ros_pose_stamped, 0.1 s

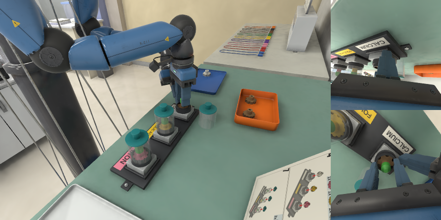R 409 107 78, 0 0 -100, -67 75 0, 36. L 379 147 41, 40 -48 -78, 77 64 0, 0. Base. Camera 574 -387 403, -35 74 -58, 92 39 -7
right_pose: {position: {x: 0.4091, y: 0.1065, z: 0.0777}, orientation: {x: 0.357, y: -0.934, z: -0.003, w: 0.000}}
right_gripper: {position: 0.0359}
left_pose: {position: {x: 0.3792, y: 0.1471, z: 0.0410}, orientation: {x: 0.401, y: 0.855, z: -0.138, w: 0.300}}
left_gripper: {position: 0.0000}
base: {forward: 0.0000, left: 0.0000, turn_left: 0.000}

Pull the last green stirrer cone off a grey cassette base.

right_pose: {position: {x: 0.4105, y: 0.1067, z: 0.0778}, orientation: {x: 0.357, y: -0.934, z: -0.003, w: 0.001}}
right_gripper: {position: 0.0000}
left_pose: {position: {x: 0.3792, y: 0.1463, z: 0.0342}, orientation: {x: 0.401, y: 0.857, z: -0.138, w: 0.293}}
left_gripper: {position: 0.0004}
base: {forward: 0.0001, left: -0.0002, turn_left: 0.000}
